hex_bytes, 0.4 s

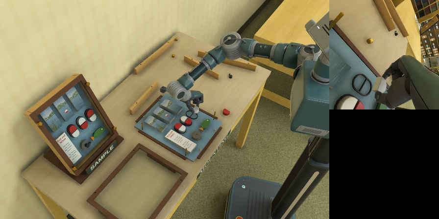R 157 1259 1045, 29 93 -21, 55 1 84, 20, tips 15 22 124, 15 67 125, 7 46 63, -10 42 56, -22 42 51. Base. Camera 1326, 0 77 63, 100 0 0

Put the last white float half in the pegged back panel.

8357D188E8237FB84DF47800800800800800800800800800800800800800800800800800800
